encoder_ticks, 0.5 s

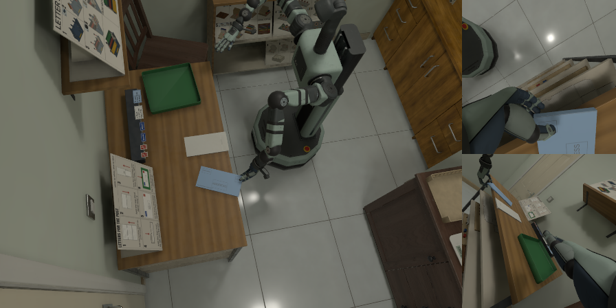R joints 103 83 88 129 41 2 -79, 468 -219 960, 28 21 -94, 73 58 35, 25, tips 47 87 62, 22 121 81, 3 129 86, -15 121 82. L joints 114 6 -53 96 -47 10 -171, 525 496 826, 87 29 -40, 36 19 91, 32, tips 12 -17 105, 18 -61 105, 3 -62 105, -11 -63 102. Torso joints 651. Base. Camera 818 1017 2589, -14 -35 -93, -98 20 7
3225,2987,3049,3511,2513,2066,1145,25,47,87,62,22,121,81,3,129,86,-15,121,82,3343,2117,1446,3143,1511,2162,103,32,12,-17,105,18,-61,105,3,-62,105,-11,-63,102,651,0,0,2048

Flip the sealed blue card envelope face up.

3224,2988,3049,3512,2513,2066,1145,25,47,87,62,22,121,81,3,129,85,-15,122,82,3390,2060,1308,3296,1329,2131,133,32,13,-17,105,18,-61,105,3,-62,105,-11,-63,102,651,0,0,2048
